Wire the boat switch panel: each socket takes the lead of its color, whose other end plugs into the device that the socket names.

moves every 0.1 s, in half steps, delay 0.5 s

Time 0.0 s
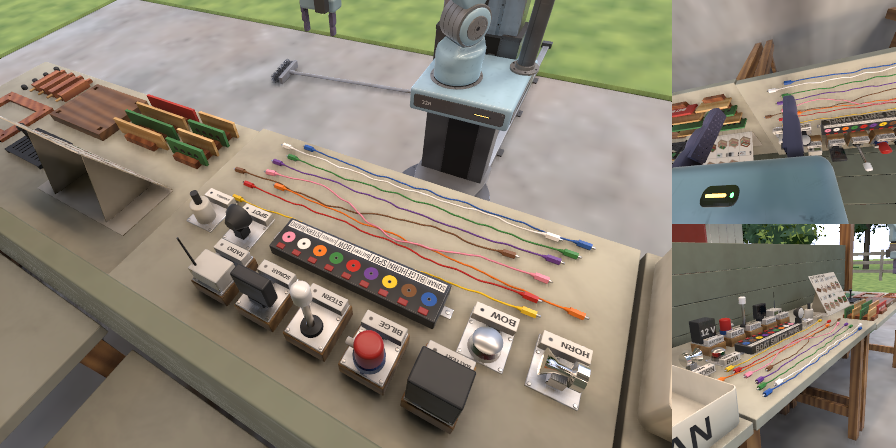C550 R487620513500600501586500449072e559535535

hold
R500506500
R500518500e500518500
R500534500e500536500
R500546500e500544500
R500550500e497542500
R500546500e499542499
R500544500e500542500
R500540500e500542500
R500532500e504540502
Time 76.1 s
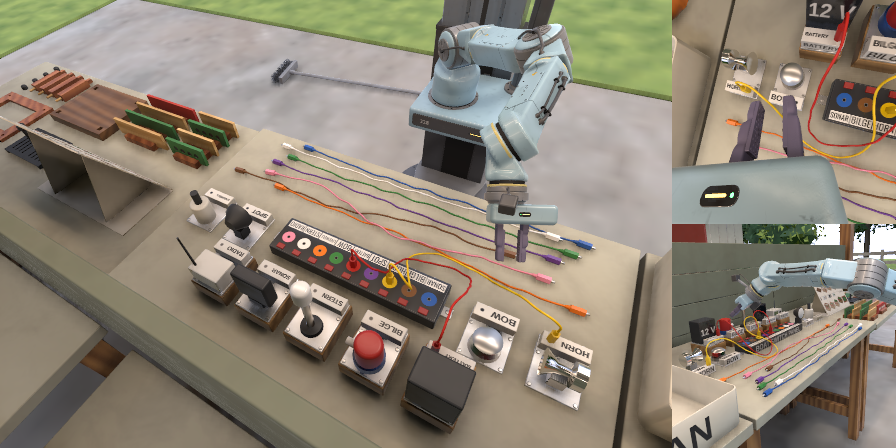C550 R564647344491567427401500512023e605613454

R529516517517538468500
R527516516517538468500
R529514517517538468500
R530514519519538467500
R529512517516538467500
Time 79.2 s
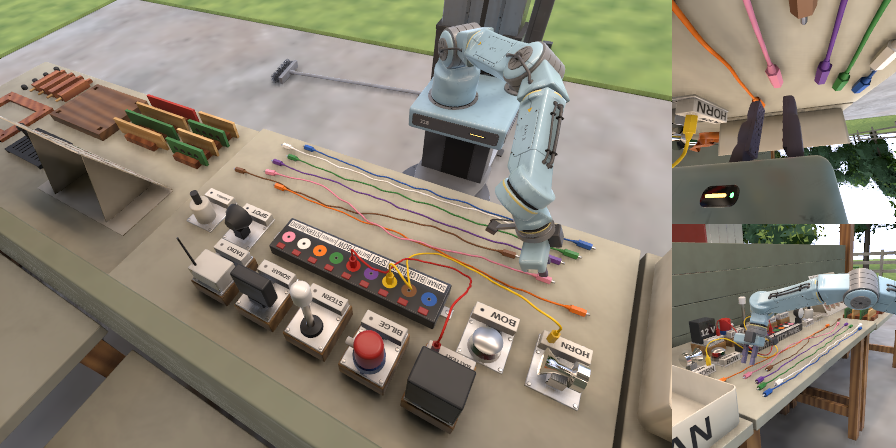C550 R598682363540590481543500590023e600621450

R500522500
R500510500
hold
R500504500500500500477
hold
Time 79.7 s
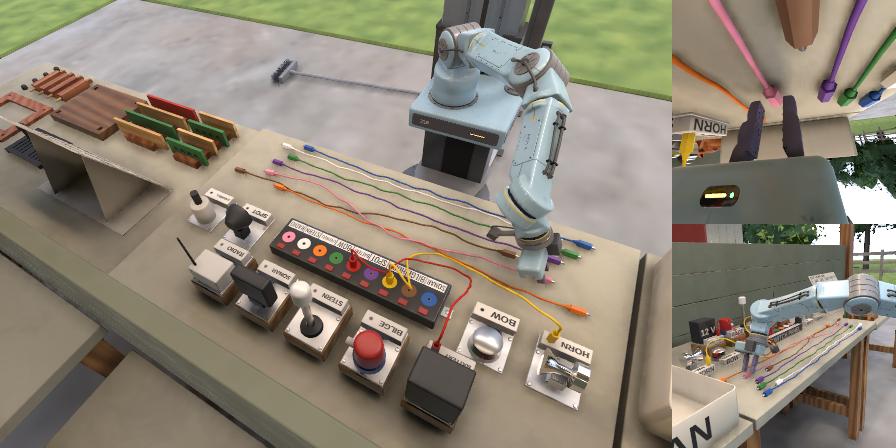C550 R599690363538590479547500588023e604625449

hold
hold
hold
hold
hold
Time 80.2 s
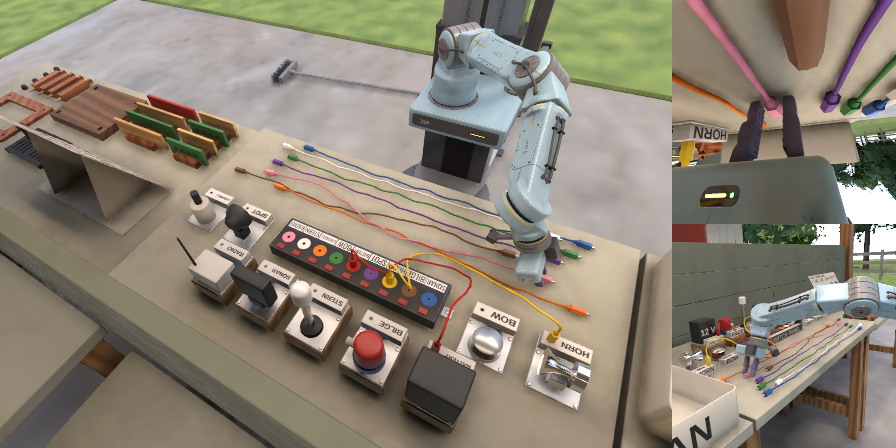C550 R599693363538590479547501588018e604626449

hold
R500482500
R500452500501498504500
R499416501500492516500
R493396504500486527500
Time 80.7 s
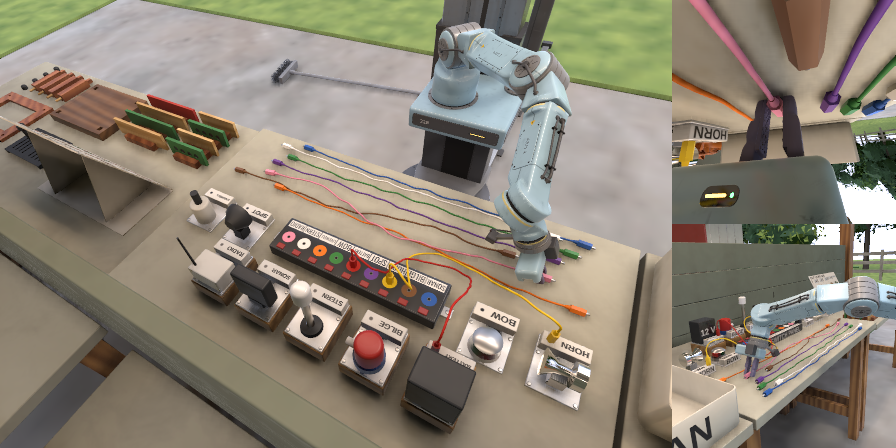C550 R599693363538590479547501588015e604626449

R475388508500482533500
R450396515499482535500
R415428525501482537500
R389458535501482537500
R374480539499480538500
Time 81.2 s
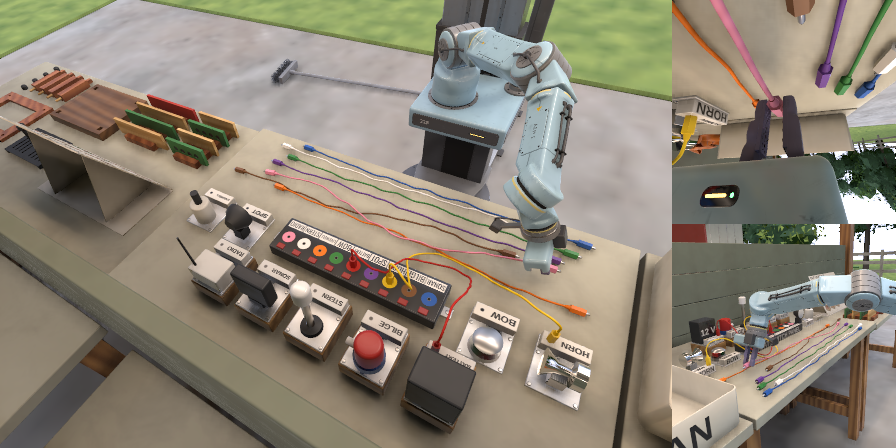C550 R599680363532593481543504590015e604621450

R374486542498480537500
R376486541499482535500e511494506
R373486541501482537500
R376490538499482538500
R373488538499482538500
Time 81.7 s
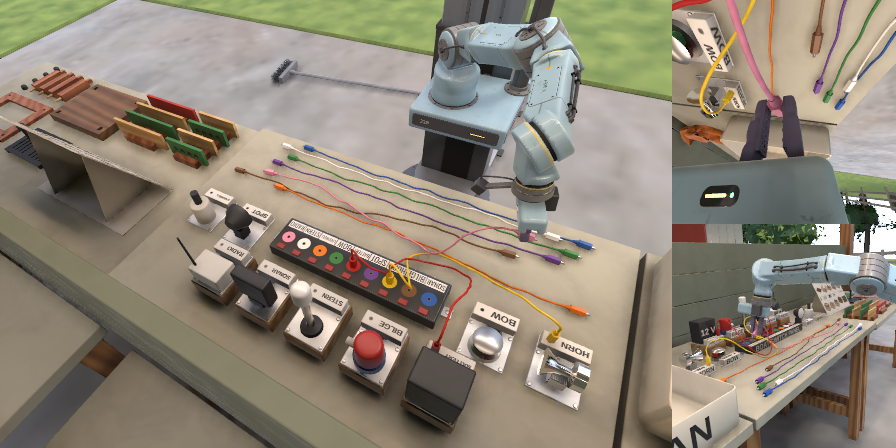C550 R578660369503599483524516596015e603610454

R373490538499482538500
R372492536498482537500
R373494535498482537500
R372492534501482537500
R373492532501480537500
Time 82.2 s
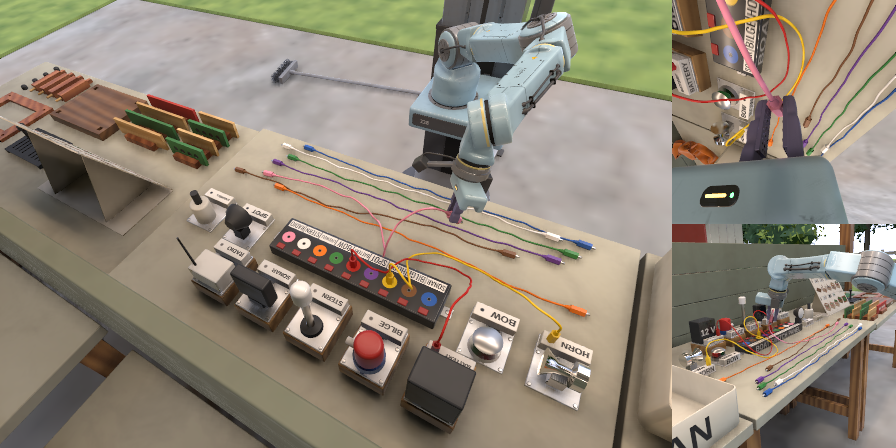C550 R541655381471593480498520598015e605608455

R372494531498480537500e460520485
R374496527498482537500
R374500524498482537500
R383512519499482535500
R392520513500484533500
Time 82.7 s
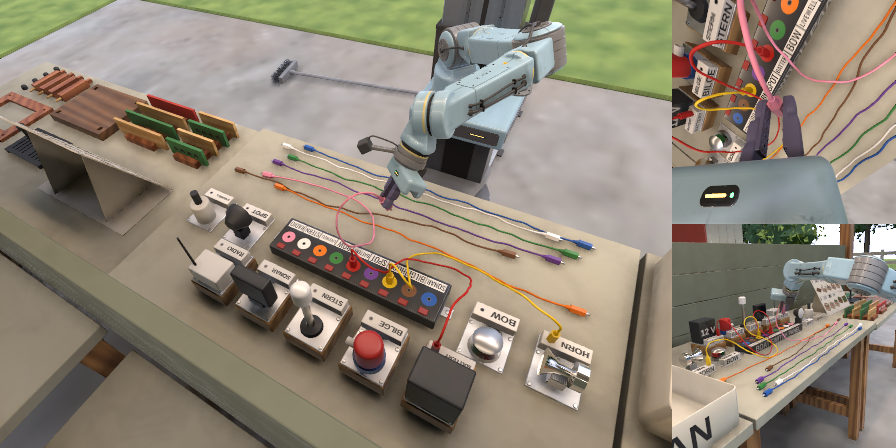C550 R507653390446579472474516595015e599612453

R403530506500484530500
R413536502498486528500e440544489
R425544497499486525500e447564486
R442552492499490517500
R458558495
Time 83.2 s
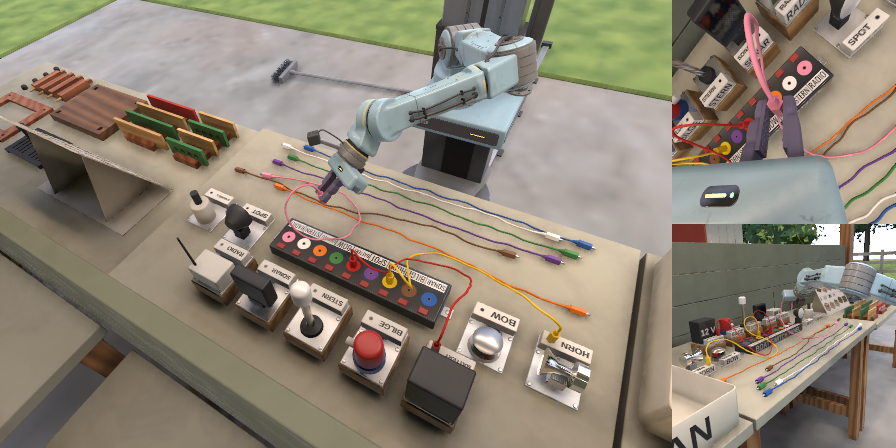C550 R477654395431561461456507590015e587616450

R479552495501498501500
R492536497
R499518499
R499508499
hold
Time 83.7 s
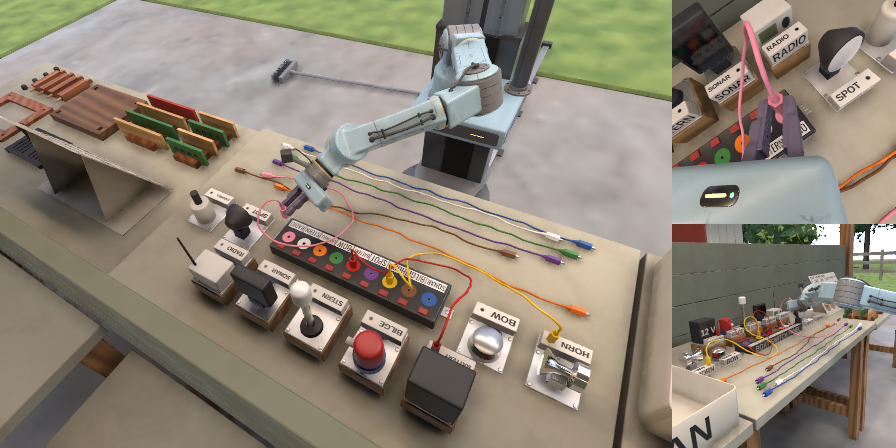C550 R456667395424545453446497584013e569631447

hold
hold
hold
hold
R509514492
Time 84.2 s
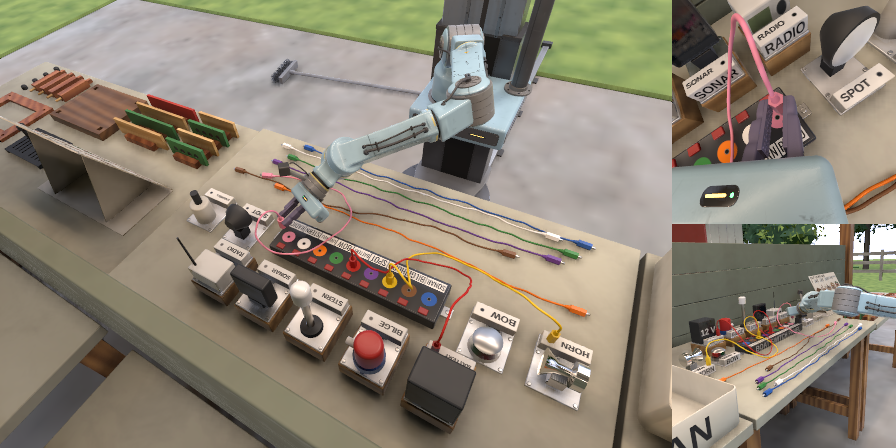C550 R454672394425546453446497584013e568635446

R516526485
R514526485
R506516495
R500514500
R500514500
R500516500
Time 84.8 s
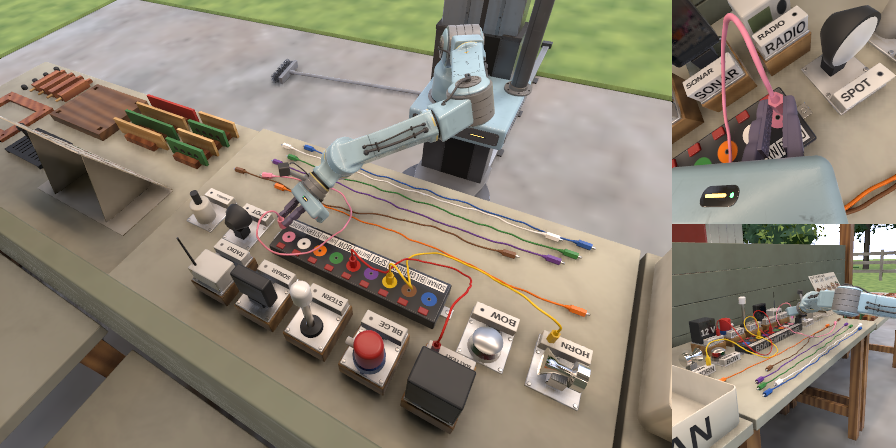C550 R455674393425546453445497584013e569637446

R500520500
hold
hold
R500520500
R500524500
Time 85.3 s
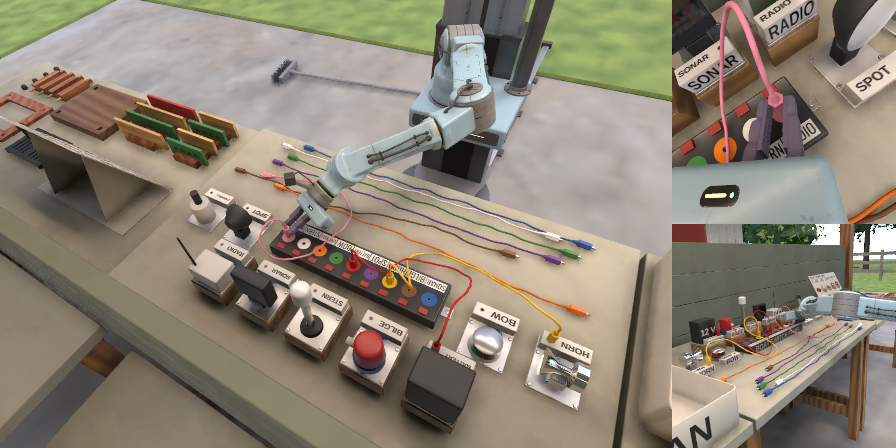C550 R457678392424545452446497584013e569640445

R500528500
R500524500
R500526500
hold
hold
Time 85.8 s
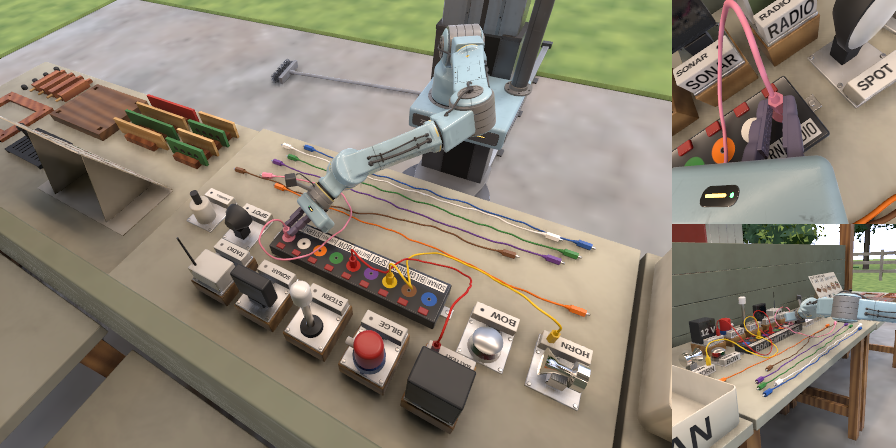C550 R457679392424544452446497584013e570641445

R500520500
R500514500
R500506500
R500498500
hold
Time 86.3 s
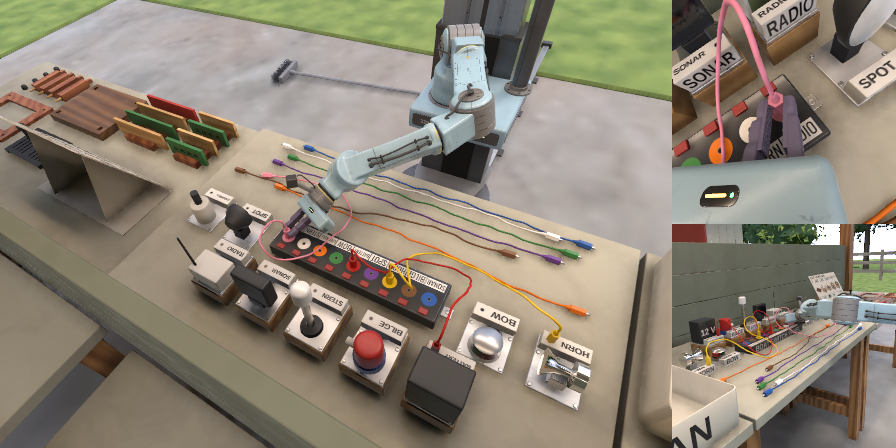C550 R457680392424543452446498584013e570643445

R503498500
hold
hold
R501498501500500500510
hold
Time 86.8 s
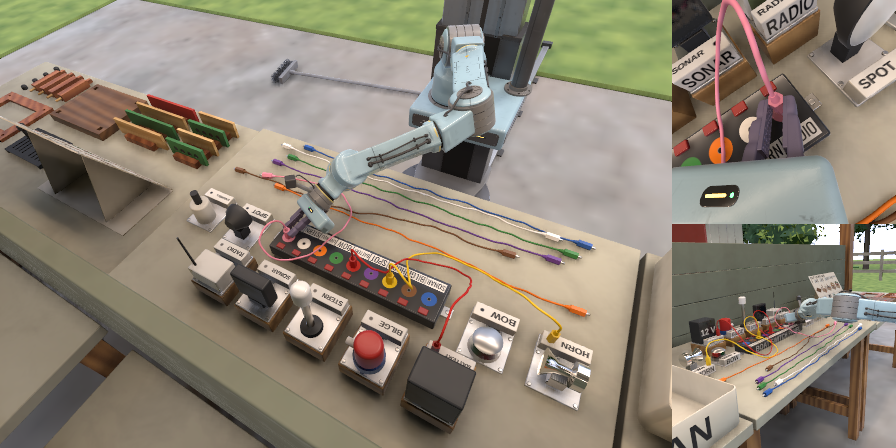C550 R457679392425545453446497584013e569641445

hold
R501500499
R501500501
R501502504
R509500510
R523494517
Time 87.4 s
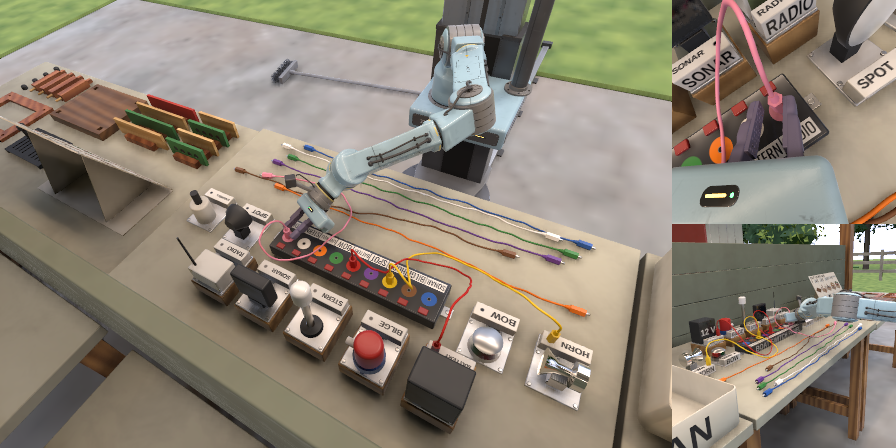C550 R457679392424545453446497584023e569640445

R524488524508494503500
R508482527522486507500
R494482529535478512500
R493480528540472512500
R494480527545470514500e490500501
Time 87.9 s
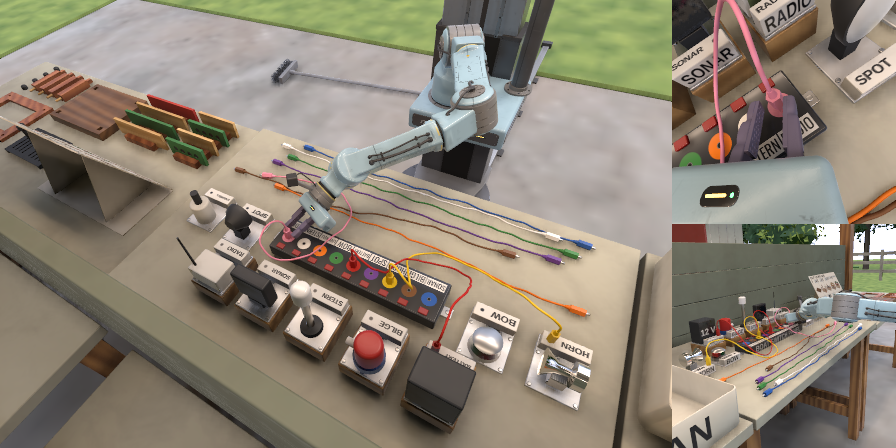C550 R459679394425545453445497584023e573640445

R493478528545472514500
R493482525545472514500
R491480526543470515500
R493482522543470512490
R496484520543470510500
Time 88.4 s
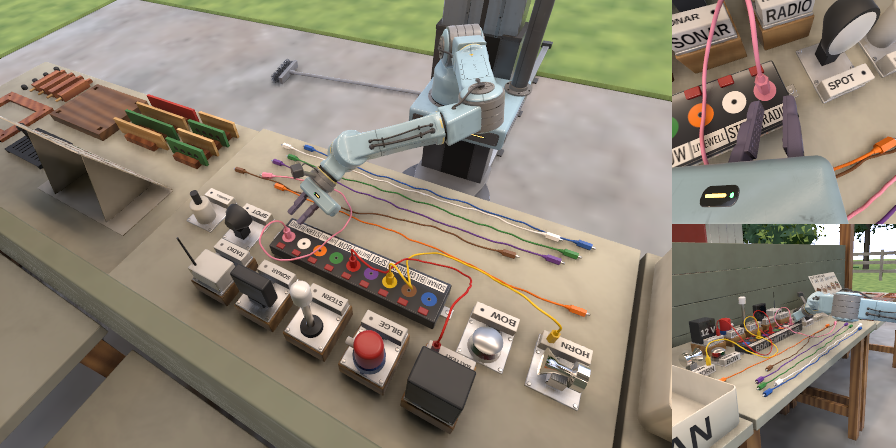C550 R460674401429552452433471568023e574638445

R496484517543470510500
R496484517543470510500
R496482520542468508500
R494472527542468505500e476490506
R491466535544468504500e470482508
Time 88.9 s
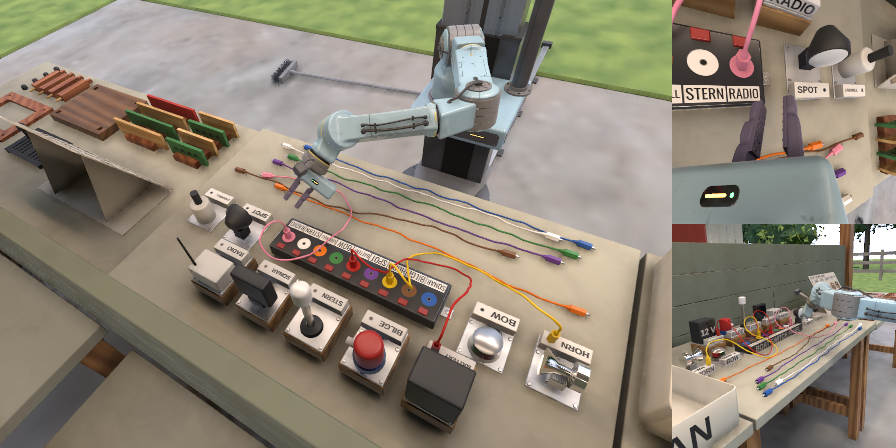C550 R458668408435563457425439525013e570637446

R486468539545470503500
R483474544544468501500
R480488550544468501500
R480500553544468501500
R480514553545468503500
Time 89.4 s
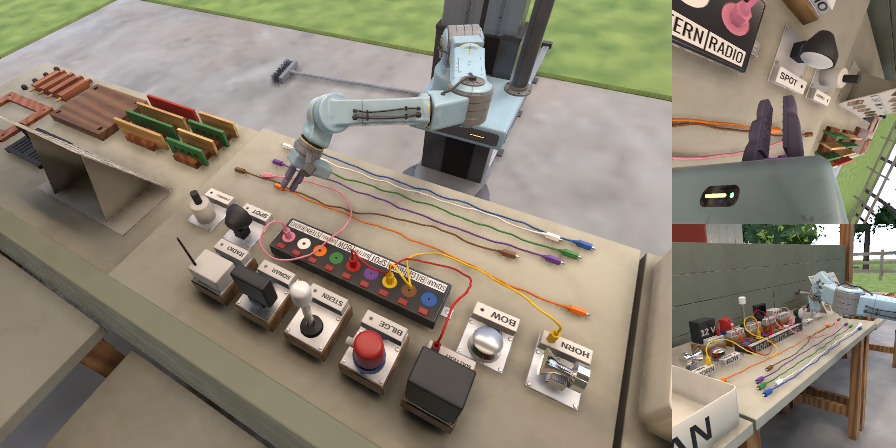C550 R456662415442574467429434476013e565634447

R480520553545470503500
R480522550544470501500
R480524550544468501500
R479528548545468503500
R480532547544468504500
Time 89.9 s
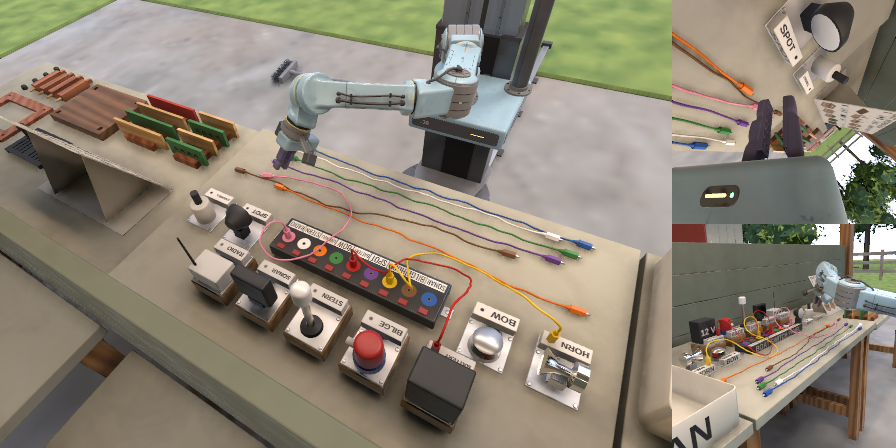C550 R452659427448583482442450435013e557631450

R480536544542470502500e489554499
R482542540534476502500e489554499
R485554535518488500500e493554501
R487554528506496500500e496544501
R493544517
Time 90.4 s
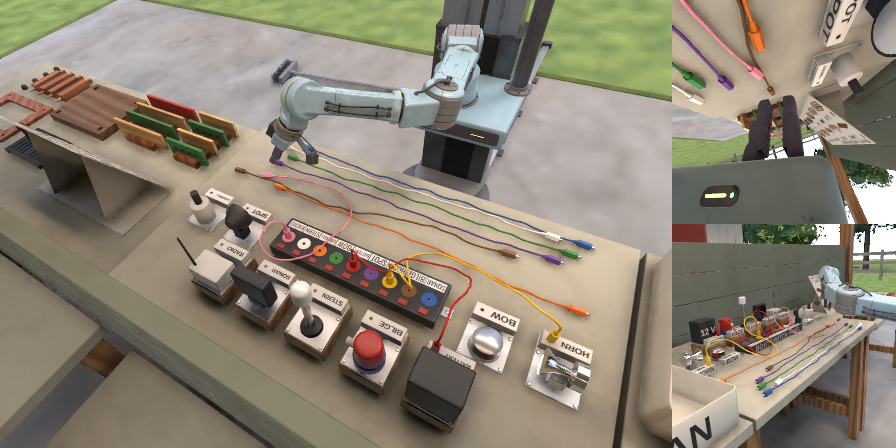C550 R446666440448585503467483407013e551638450

R498524507
R500512503
hold
hold
Re501488499
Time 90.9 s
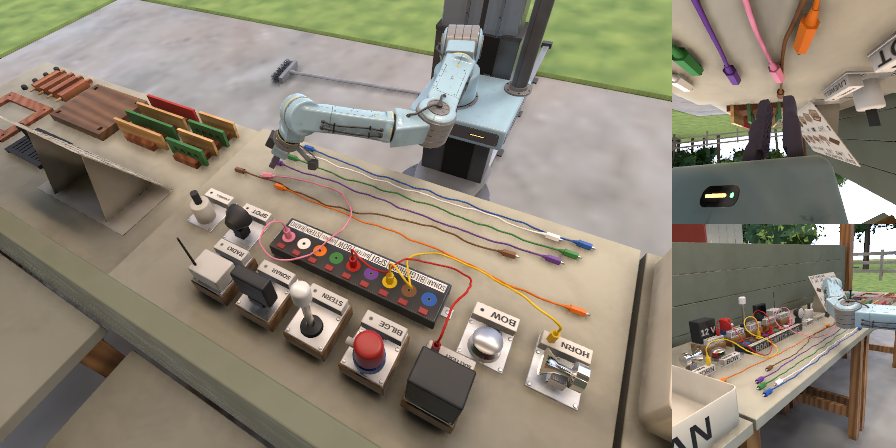C550 R442679450446584512482502402013e548652450

hold
R501500499
hold
Re507416502
Re508382506
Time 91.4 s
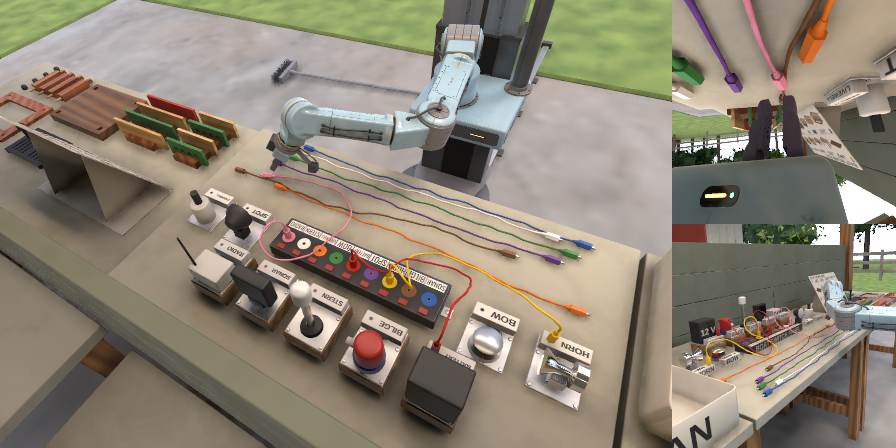C550 R442681450446584512481502402013e548652450

Re504404510
R502502496e499440511
Re495448512
Re492450515
R501500499e492448518
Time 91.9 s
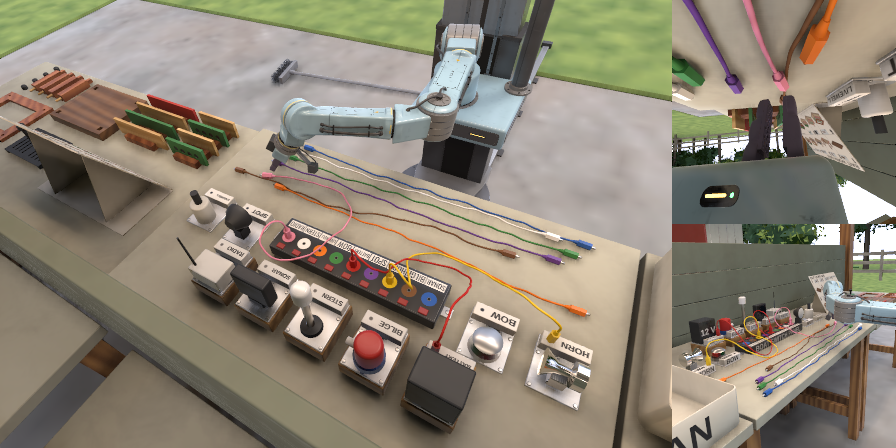C550 R442680451446584512481502402013e549639451

Re490450519
R501498499501500499500e489456521
Re486460520
Re487460522
Re486462523
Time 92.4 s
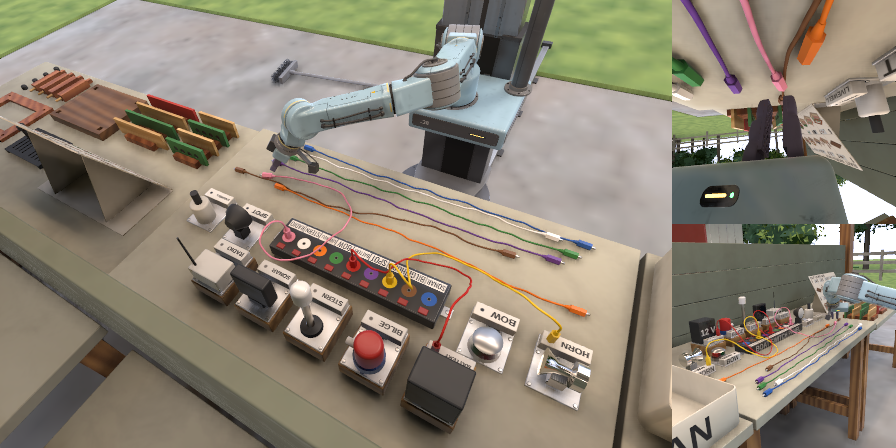C550 R442681450446584512481502402013e549627454

Re486466523
Re487470522
R501500499
hold
R501500499
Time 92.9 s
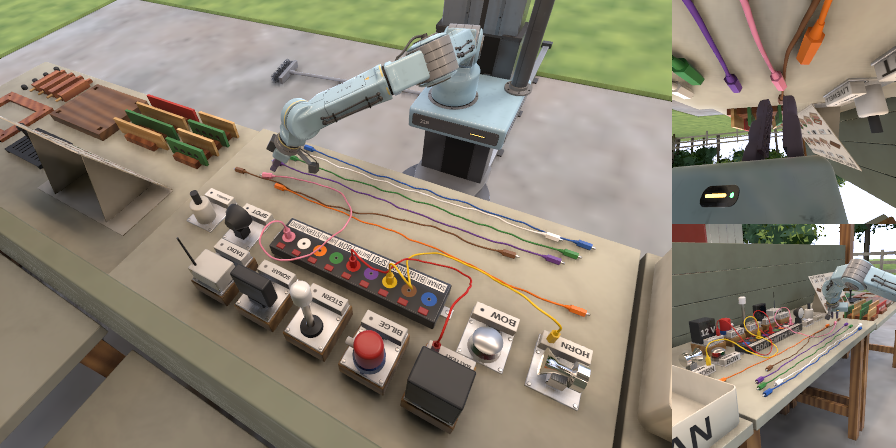C550 R442681450447584512481503402013e546615459

hold
hold
R499514501
R497528505499498501500
R497534505499496501500
